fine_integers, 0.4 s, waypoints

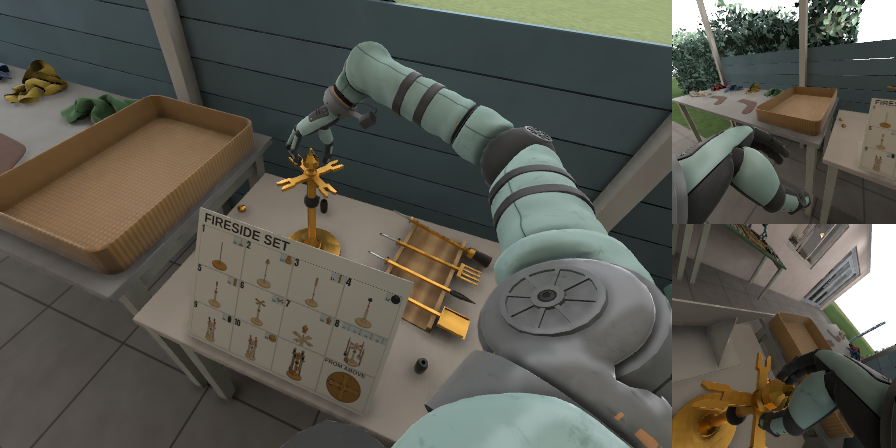R 544 -373 308, -1 -1 -100, 59 81 -1, 42, tips 13 12 105, 20 67 105, 5 67 105. L 459 358 322, -11 -64 -76, -99 17 0, 46, tips 13 -10 105, 18 -68 105, 3 -69 105. Base. Head -39 44. Camera 95 -52 703, 51 -46 -73, -63 -78 5
54368,-37346,30795,-9731,-29811,114,4242,1252,1173,10462,2035,6682,10537,516,6668,10522,45910,35787,32166,16355,-19420,5965,4620,1278,-983,10469,1784,-6836,10536,331,-6891,10522,0,0,0,-6791,7600

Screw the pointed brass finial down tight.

54418,-37232,30854,547,-31406,69,2642,1259,2076,10466,1965,5836,10542,513,5811,10522,45917,35833,32146,16350,-19418,5966,4681,1289,-953,10466,1779,-6768,10538,334,-6896,10517,-3,-6,-4,-6791,7600
